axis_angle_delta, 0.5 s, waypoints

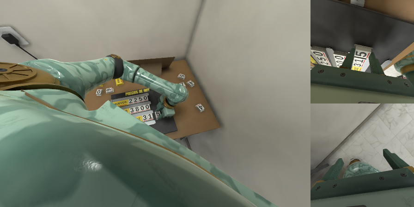R 55 -313 562, -3 -39 -92, -96 -23 13, 110. L 300 134 842, -28 27 -92, -70 -71 0, 39. Base. Head 32 63. Camera 99 34 1415, 39 24 -89, 53 -85 0

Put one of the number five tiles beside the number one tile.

right position: 0.0 0.0 0.0
left position: -1.5 1.5 -0.8; rotation: -0.60 -0.66 0.46 0.2; gripper: 2.9
base: 0.0 0.0 0.0
